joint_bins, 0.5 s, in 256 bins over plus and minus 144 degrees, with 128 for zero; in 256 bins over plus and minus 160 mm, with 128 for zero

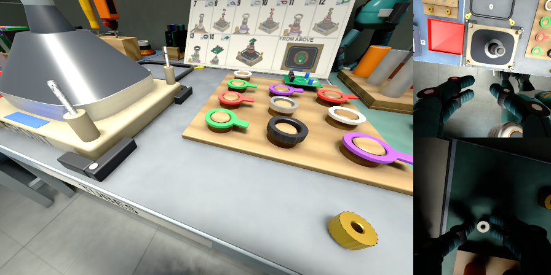R joints 111 42 -87 35 101 -80 95, 705 -252 19, 3 0 -100, 19 -98 0, 22, tips 0 -20 145, 12 19 147, -12 19 147. L joints 64 136 0 116 -36 102 -54, 295 325 357, 0 0 -100, 0 -100 0, 22, tips 0 20 145, 12 -19 147, -12 -19 147. Torso joints 364. Base. Head 16 42. Camera 173 23 132, 72 20 -67, 27 -96 0

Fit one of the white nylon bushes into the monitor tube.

128 128 128 128 128 128 128 15 128 134 128 128 122 128 128 122 128 128 128 128 128 128 128 128 44 128 128 128 128 128 128 128 128 128 128 128 128 128 128 128
